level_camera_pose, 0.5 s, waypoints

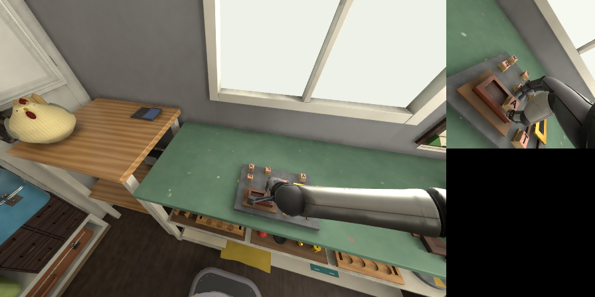R 164 500 252, 0 100 1, 22 -1 97, 29, tips 12 18 104, 19 60 105, 5 60 105, -8 36 47. Base. Camera 574, 0 72 70, 100 0 0
R541625313500600501522499597029t500500500i500500500m500500500r500500500 B500500500

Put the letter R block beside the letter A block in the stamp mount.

R543620318500600501577500564033t501498500i500502500m500502500r500498508 B500501500
